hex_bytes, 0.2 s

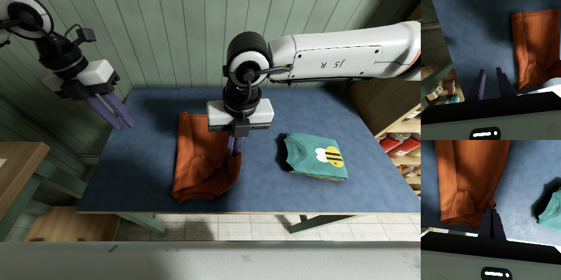R 62 388 240, 3 100 0, 100 -3 5, 3. L -247 347 307, 18 98 0, 98 -18 -1, 31. Base. Head 0 54. Camera 479, 0 81 58, 100 0 0

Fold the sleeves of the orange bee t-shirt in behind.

7FB74B7D17B37F9863FFE800800800800800800C24800800800800800
